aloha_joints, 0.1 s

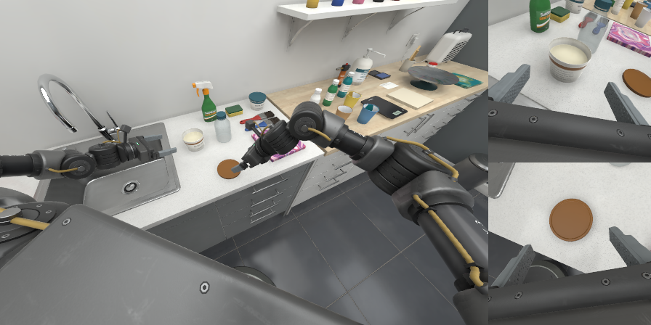R joints 77 0 -77 89 -65 -17 -90, 501 165 1029, 12 58 -80, 98 -21 0, 110. L joints 58 93 -103 108 20 9 -105, 486 511 1013, 85 -38 -36, -41 -91 0, 110. Torso joints 809. Camera 122 26 1500, 60 21 -77, 34 -94 0
[1.014, 1.622, -1.800, 1.885, 0.357, 0.153, -1.838, 1.00, 1.341, 0.002, -1.346, 1.546, -1.128, -0.297, -1.570, 1.00, 0.809]

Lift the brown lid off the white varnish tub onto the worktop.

done
